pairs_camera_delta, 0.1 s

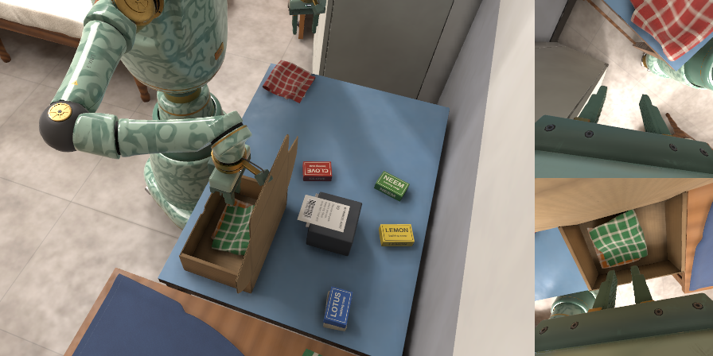R -77 35 1040, -1 57 82, -35 77 -53, 24. L 120 -483 1504, -1 57 82, -99 8 -7, 52. Base. Camera 1063, 0 -56 -83

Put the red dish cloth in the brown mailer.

R: position x=+0 y=+0 z=+0 | L: position x=-5 y=+13 z=-6 rotation rx=+0.0 ry=-4.8 rz=-6.9 | base forward=+0 left=+0 turn_left=+0.0
